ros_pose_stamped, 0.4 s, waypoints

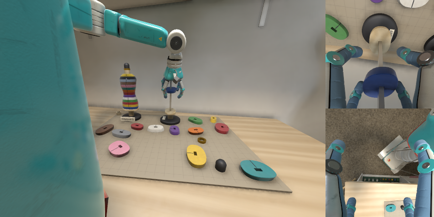R 312 -221 439, -28 -20 -94, -9 98 -19, 126, tips 0 -73 123, 72 0 123, 0 72 123, -72 0 123. L 464 488 171, 19 32 -93, -95 -18 -26, 74, tips 0 43 123, 43 0 123, 0 -45 123, -44 0 123. Base. Head 56 18. Camera 129 77 263, 54 78 -31, 82 -57 0
right_pose: {position: {x: 0.3116, y: -0.2215, z: 0.4390}, orientation: {x: 0.032, y: -0.984, z: 0.099, w: 0.147}}
right_gripper: {position: 0.1261}
right_thumb: {thumb_x: 0.0000, thumb_y: -0.0725, thumb_z: 0.1232}
right_index: {index_x: 0.0724, index_y: 0.0000, index_z: 0.1233}
right_middle: {middle_x: 0.0000, middle_y: 0.0724, middle_z: 0.1233}
right_ring: {ring_x: -0.0724, ring_y: 0.0000, ring_z: 0.1233}
left_pose: {position: {x: 0.4642, y: 0.4879, z: 0.1707}, orientation: {x: -0.767, y: 0.612, z: 0.025, w: 0.190}}
left_gripper: {position: 0.0744}
left_thumb: {thumb_x: 0.0000, thumb_y: 0.0431, thumb_z: 0.1231}
left_index: {index_x: 0.0433, index_y: 0.0000, index_z: 0.1232}
left_middle: {middle_x: 0.0000, middle_y: -0.0447, middle_z: 0.1230}
left_ring: {ring_x: -0.0443, ring_y: 0.0000, ring_z: 0.1230}
base: {forward: 0.0000, left: 0.0000, turn_left: 0.000}
head: {pan: 0.969, tilt: 0.318}

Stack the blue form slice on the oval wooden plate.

right_pose: {position: {x: 0.3117, y: -0.2215, z: 0.4392}, orientation: {x: 0.032, y: -0.985, z: 0.097, w: 0.141}}
left_pose: {position: {x: 0.4633, y: 0.4873, z: 0.0898}, orientation: {x: -0.771, y: 0.613, z: 0.022, w: 0.170}}
left_gripper: {position: 0.0598}
left_thumb: {thumb_x: 0.0000, thumb_y: 0.0439, thumb_z: 0.1237}
left_index: {index_x: 0.0436, index_y: 0.0000, index_z: 0.1232}
left_middle: {middle_x: 0.0000, middle_y: -0.0247, middle_z: 0.1191}
left_ring: {ring_x: -0.0244, ring_y: 0.0000, ring_z: 0.1200}
base: {forward: 0.0004, left: 0.0000, turn_left: 0.000}
head: {pan: 0.967, tilt: 0.320}
